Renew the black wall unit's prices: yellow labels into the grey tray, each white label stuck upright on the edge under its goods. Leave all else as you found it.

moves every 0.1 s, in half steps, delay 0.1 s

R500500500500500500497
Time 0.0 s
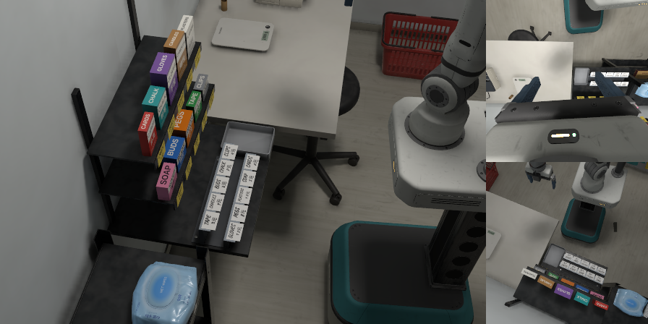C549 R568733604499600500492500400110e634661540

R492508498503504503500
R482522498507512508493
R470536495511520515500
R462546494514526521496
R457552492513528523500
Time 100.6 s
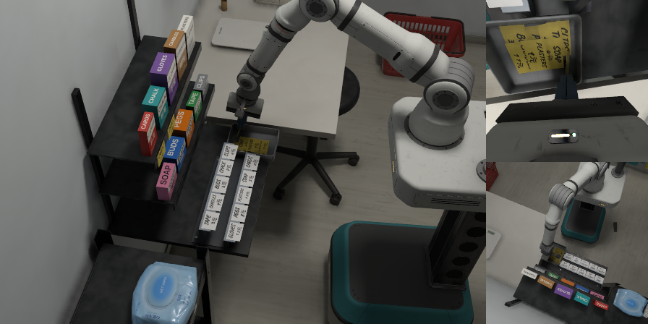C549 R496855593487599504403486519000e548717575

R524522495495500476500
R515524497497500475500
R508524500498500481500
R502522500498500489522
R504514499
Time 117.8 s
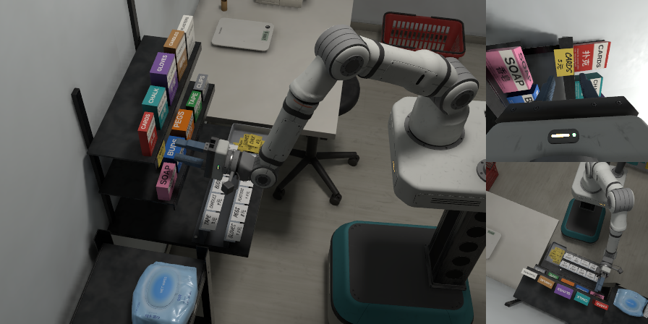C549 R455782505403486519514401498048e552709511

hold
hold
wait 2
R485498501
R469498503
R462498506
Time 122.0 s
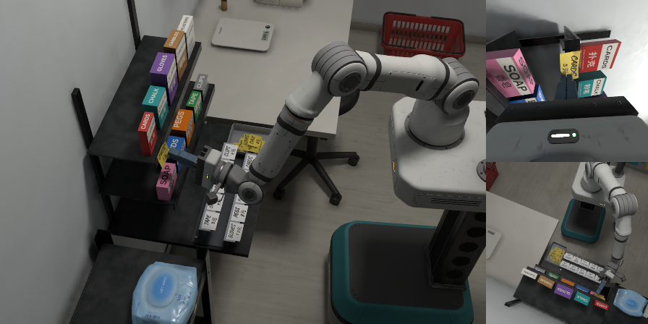C549 R452784505408486537514401495000e551715505

R514500491500498500500
R518500492500496498500
R523500497496498491500
R530502505494498482500
R539506517490498473500
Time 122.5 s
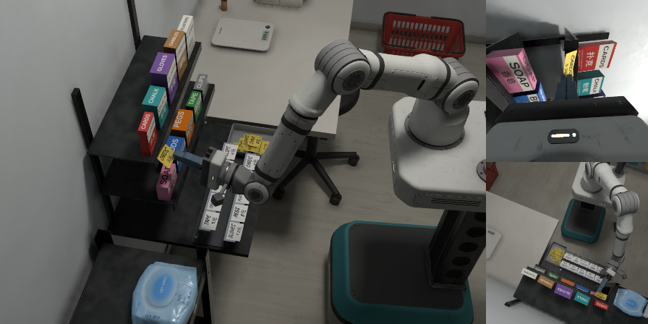C549 R455784503407488536511401496000e553712504

R550516536487498468500
R557526556487498464500
R561536569487496464500
R560542579487496464500
R559544585489496467500
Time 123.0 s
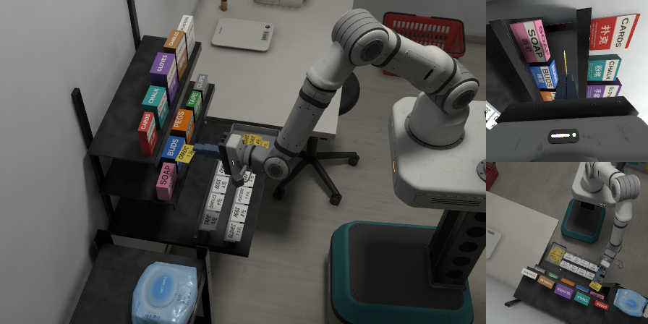C549 R469790514407518533483402506000e561697512

R556544588490496469500
R554546590490496469500
R552548589492496472500
R552548591492496474500
R550548591492496474500
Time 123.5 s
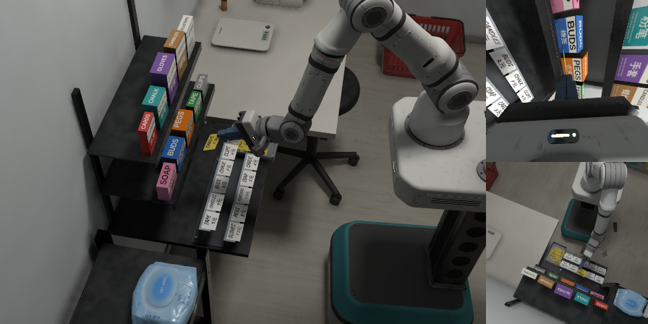C549 R483802537415546526456411513000e564688529

R550548591493496474500
R550550591494494472500
R548554590492494470500
R546556590493496468500
R544558588493496466500
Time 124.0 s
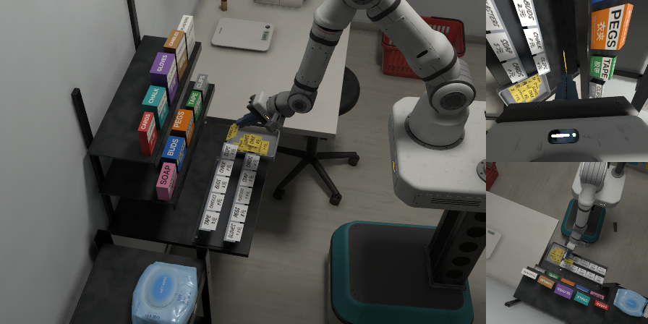C549 R496815560428567518435426516000e564687548

R541558583494498464500
R538558578494500464500
R530556566496500462500
R524554557500502461500
R519554545498500463500
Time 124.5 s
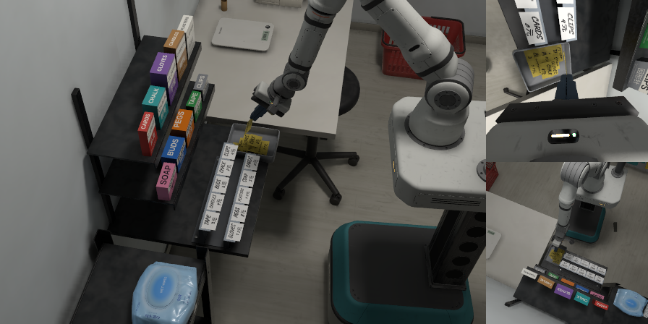C549 R506830581452587513415451518000e563692565

R512554538492498463500
R507550532490498463500
R505546524489500465500
R501536513490500473500
R499524506491500484500
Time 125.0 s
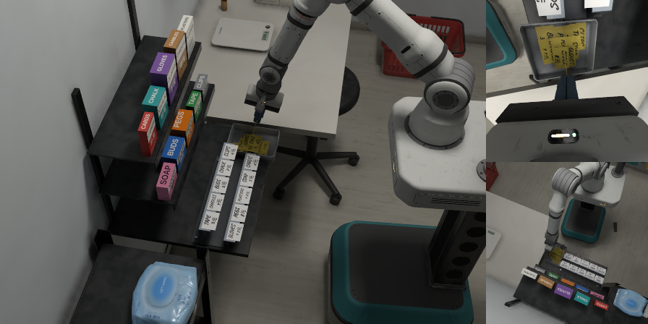C549 R509844590484598507403483520000e556703573

R498512502496500491500
R500506500497500495500
hold
R500500500500500500500
hold
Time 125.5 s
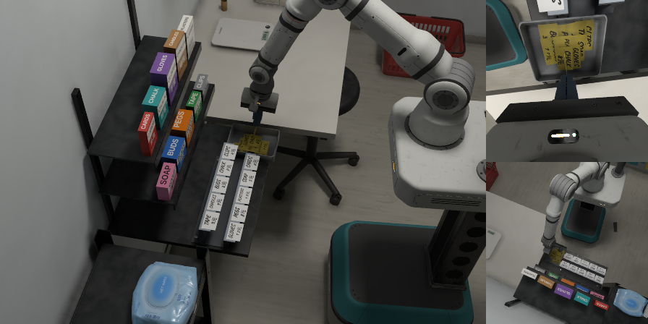C549 R508848591493600502402493520000e553707575

hold
R498522502
R500544502500502500500
R515544497500502498500
R532526493500502498500
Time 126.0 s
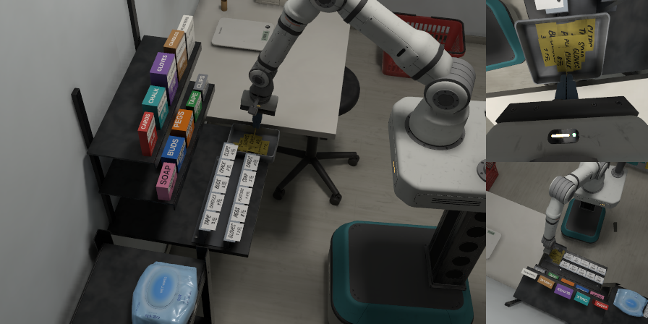C549 R508852591493600502402493520000e551711575

R541520491501500496500
R534520493499500494500
R524524495497500487500
R515524497494500480500
R507524497496500481500
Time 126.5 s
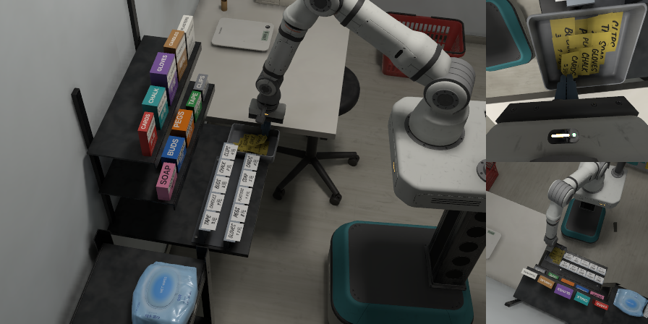C549 R516859589498600501402498521000e549714576

R502520498499500487522
R504514499499500496500
R506508499
R511506498
R511502498
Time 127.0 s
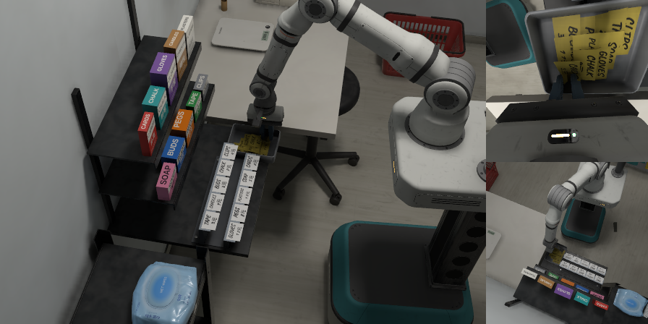C549 R518863589508600499403508521019e547719577

R511502498
hold
hold
hold
R502490498502500511500
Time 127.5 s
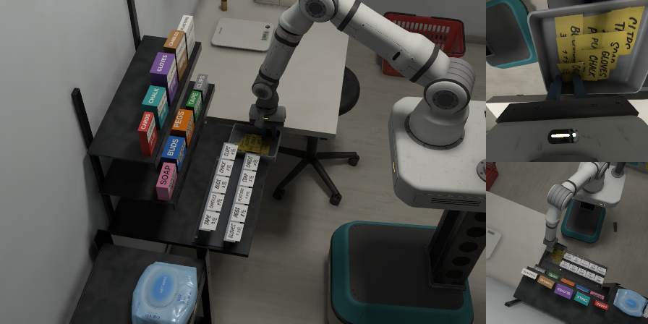C549 R519863589507600499402508521022e547718577

R502476498505500522500
R500458500510500529500
R498448500513500534500
R501444496513500536500
R503446495513500534503
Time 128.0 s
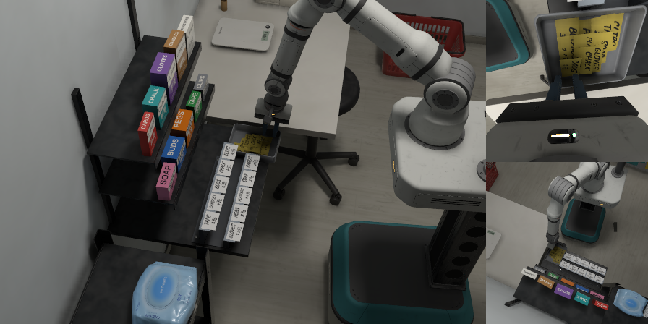C549 R519855589488599505403487521022e552709576

R502448492511498533500
R496452489508496537500
R491458484504496538500
R488462479502496537500
R483466474502496537500
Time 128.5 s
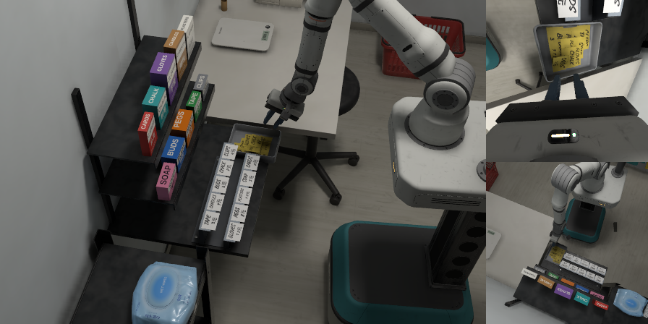C549 R519842586457589513412456517025e559699573

R480470469504498538500
R475476464504498538500
R470482461504498538500
R464486457505500540500
R461490454506500538500
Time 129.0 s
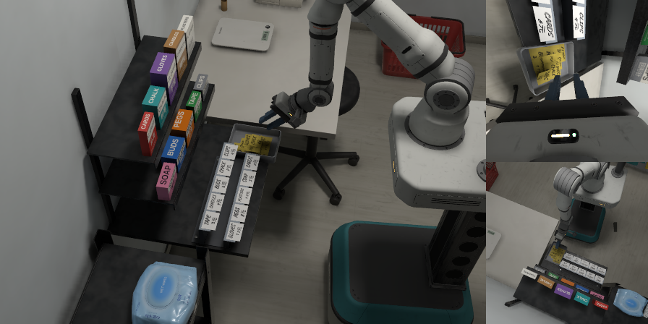C549 R513835578430570514431428513025e556701570

R459492452508500539500
R459498452508500539500
R460514456506500536500
R459528462506500530500
R470536479504500519500
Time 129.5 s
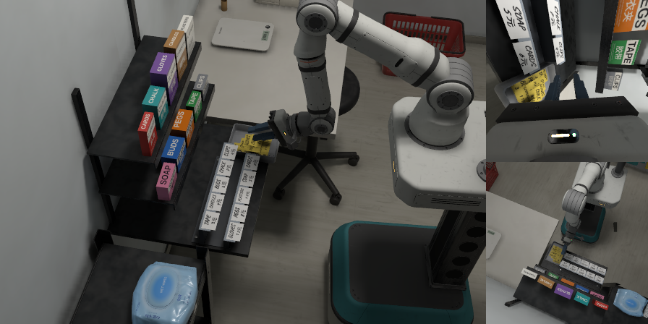C549 R503834566411542518459409508025e542718559

R483536494
R493528503
R496518501
R498508500
R500504500
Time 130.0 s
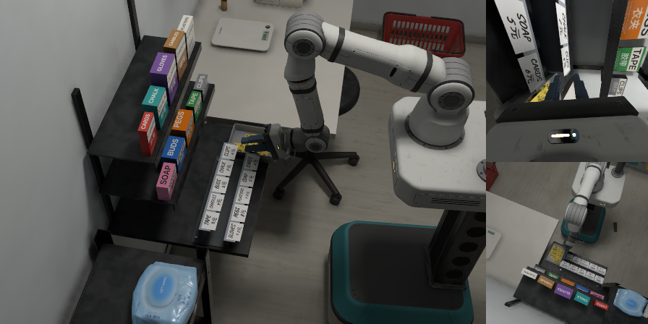C549 R498842564408533518467406506025e537731555

hold
hold
hold
R487504503511500498500
R474508505519500496500
R469508503519500496500
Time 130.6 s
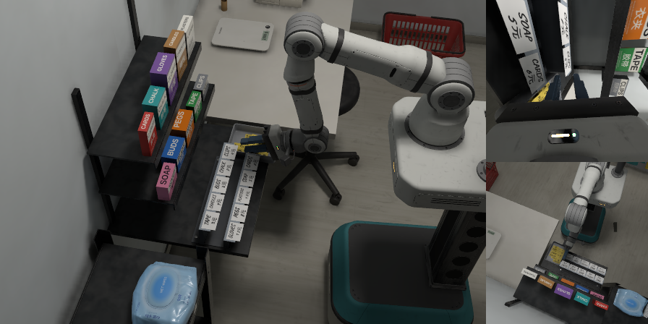C549 R497843564408533519467406504025e536732555

R474506505513500497500
R487502503507500497500
hold
R500498500
R500500500500500500475
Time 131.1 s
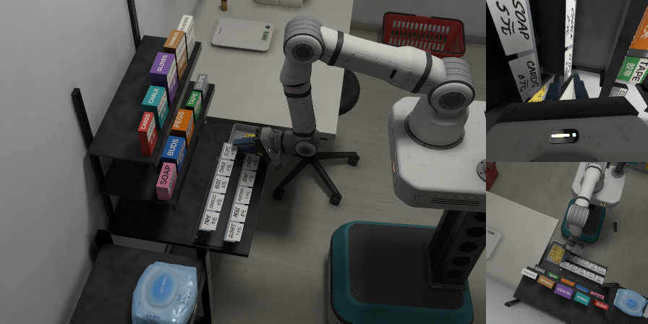C549 R492844565409534523464407494025e536733553

hold
hold
R500498500
hold
hold
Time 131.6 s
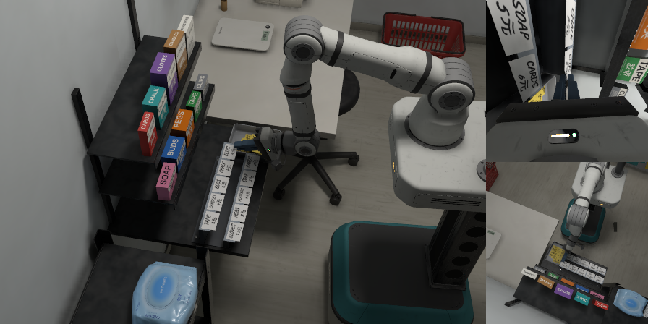C549 R492844565409534523464407494001e536733553

hold
hold
R500498502
R500494502
R500490500
R500492500
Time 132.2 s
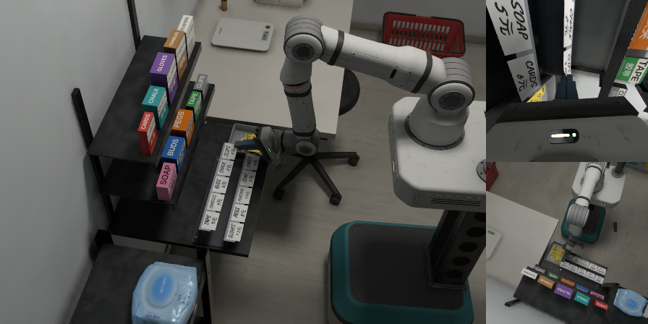C549 R492844564409534523464407494000e536732553

hold
R500500500
hold
R500498500
R500492498500500502500
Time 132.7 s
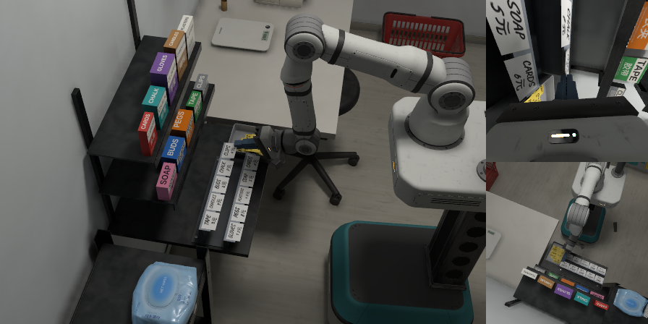C549 R492843565409534523464407494000e536731553

R500482498497500503500
R500468502492500508500
R500456508490500516500
R499446522487500524500
R500438537485500530500
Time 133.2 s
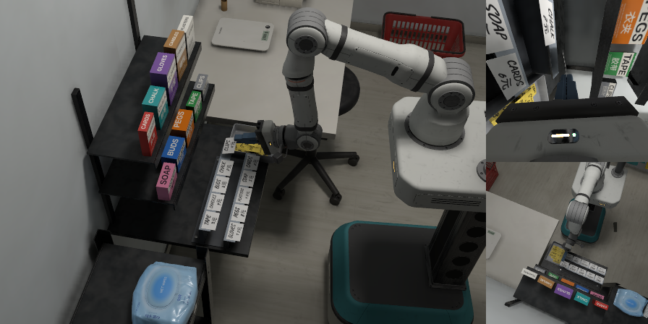C549 R492836565406527521472404499000e538728554

R500434557483500531500
R501438572485500531500
R498444584485500530500
R495450589487500530500
R483456586489500530500
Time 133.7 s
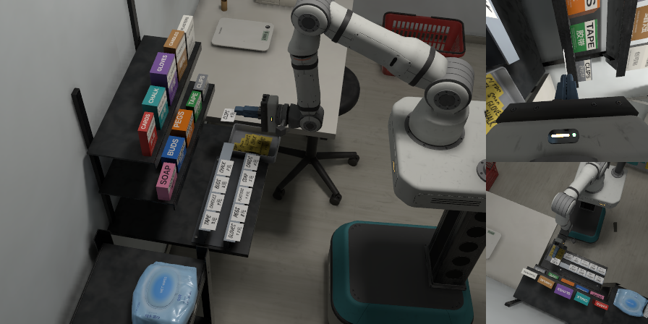C549 R491820583402504519499401513000e542725572

R471464574494500529500
R462476551496500526500
R463488531500500520500
R468500513
R476506507501500504500
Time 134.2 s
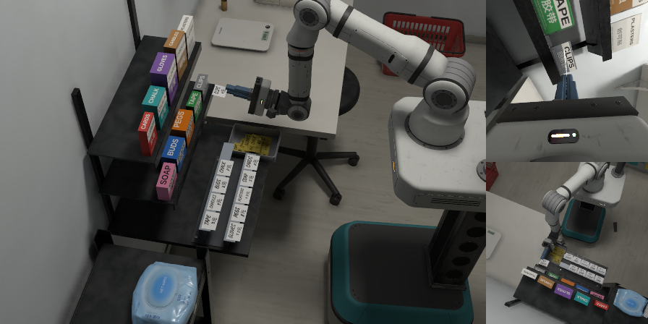C549 R483813597403483519521404517000e545730584

R485514501502500500500
R494522501504502499500
R496526501513504497500
R498530500524504495500
R494532501526504495500
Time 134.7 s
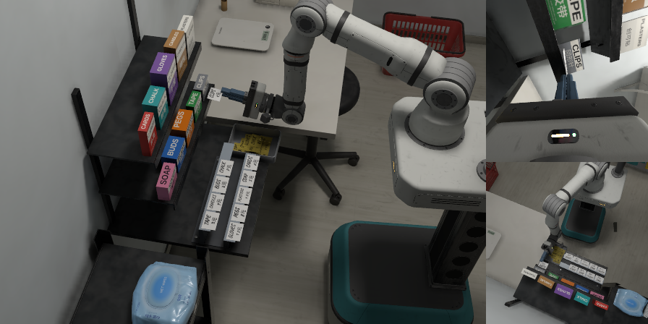C549 R480818598403482519520403510000e544736584

R489528502522504495500
R485520503514502493500
R485510503504500491500
R485502503499500487500
R485498503496500483500
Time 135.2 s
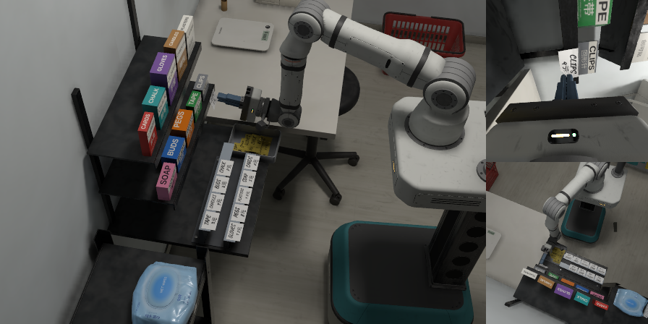C549 R477824598403486519514401497000e543740584

R487498503496500481500
R487498503496500483500
R489498502498500489500
hold
hold
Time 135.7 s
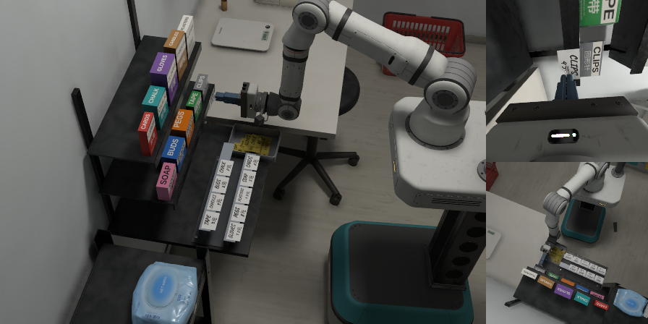C549 R476823599402500519500400500000e544732583

R496498501
R504498499
R506498499
hold
hold
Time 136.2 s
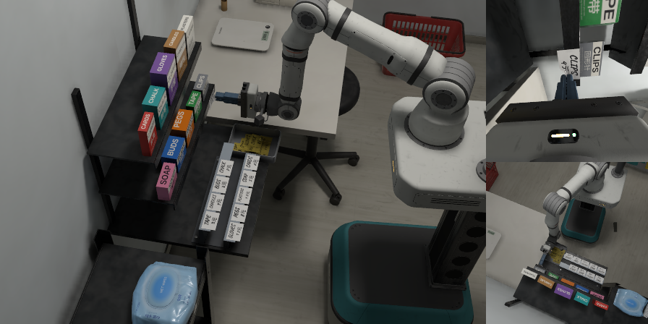C549 R476823599402500519500400500000e544732583

R494498501500500500516
R483498502500500500532
R481498504
hold
hold
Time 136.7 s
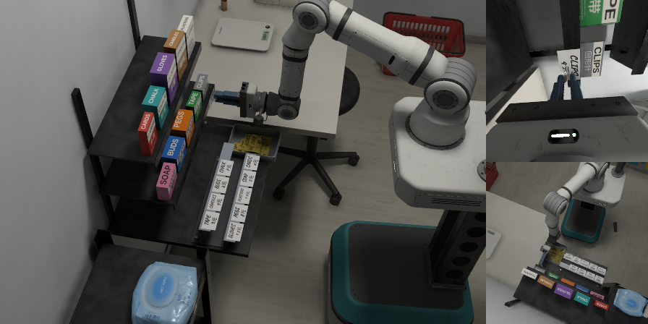C549 R474824599402500519500400500017e544732583

hold
hold
R494494501
R493500496
R490506490
R488506473
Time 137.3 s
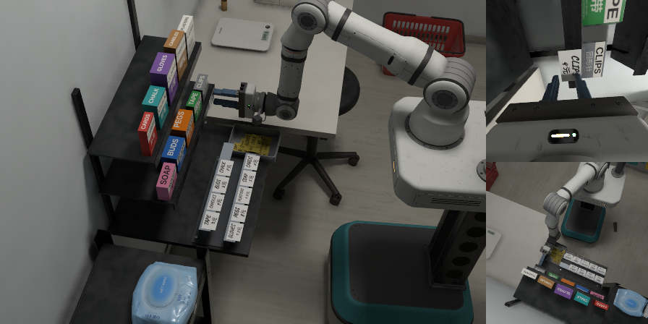C549 R474824599402500519500400500032e544733583

R483504455
R481502445
R486500444
R503500460
R521500478
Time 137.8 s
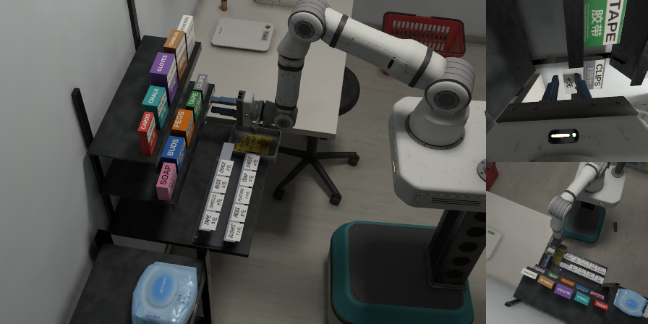C549 R472825589402499520501400500032e541734575

R524498495
hold
R502500500
hold
hold
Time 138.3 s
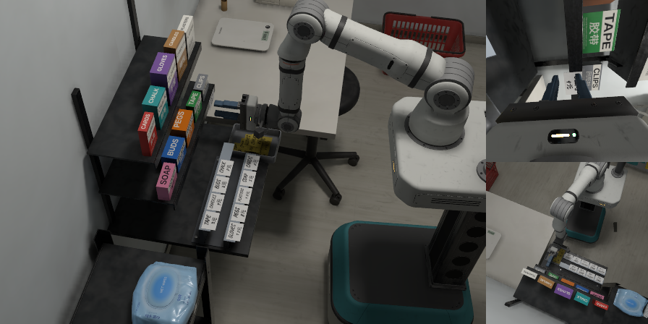C549 R475825587402500519500400500032e540733574

hold
R525500487499500494497
R553502473497500485495
R567504449496500481500
R565510428495500478500
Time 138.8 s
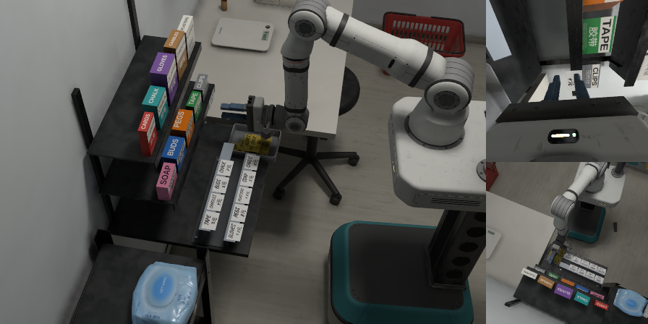C549 R483825583402507519494400501027e541730573

R552516411495500476500
R542516403497500479500
R533520399496500481500
R526526399496500481500
R519540412498500483500
